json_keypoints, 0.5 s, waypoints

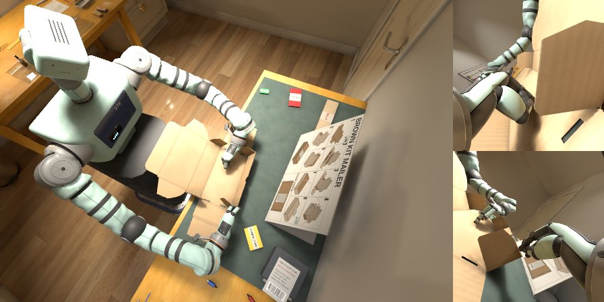R 596 -129 925, 15 68 -72, 15 70 69, 0, tips 13 46 101, 22 41 103, 3 40 102. L 492 43 863, -5 -35 -94, 14 93 -35, 0, tips 18 -37 68, 14 -43 105, 5 -37 63. Base. Camera 668 -246 1734, -21 37 -91, 94 35 -7
{"right": {"points": [578.7, -210.4, 1011.3, 594.9, -136.0, 918.0, 597.9, -122.0, 931.9], "thumb": [12.6, 46.2, 101.3], "index": [21.6, 41.2, 103.4], "middle": [3.3, 40.5, 102.0]}, "left": {"points": [497.4, 84.8, 975.4, 493.2, 52.2, 859.5, 490.5, 33.7, 866.6], "thumb": [18.1, -37.3, 67.6], "index": [13.9, -43.1, 105.4], "middle": [5.1, -36.6, 62.7]}, "base": [0.0, 0.0, 0.000]}

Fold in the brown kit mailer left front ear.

{"right": {"points": [548.0, -203.5, 1004.4, 563.5, -128.9, 911.1, 566.5, -114.8, 925.0], "thumb": [8.9, 39.7, 103.0], "index": [21.5, 39.7, 103.2], "middle": [2.6, 43.6, 103.5]}, "left": {"points": [497.9, 81.8, 965.7, 493.6, 50.3, 849.5, 490.9, 31.7, 856.4], "thumb": [18.3, -37.4, 67.9], "index": [11.9, -51.6, 106.4], "middle": [5.7, -36.6, 62.5]}, "base": [-0.1, 0.2, 0.000]}
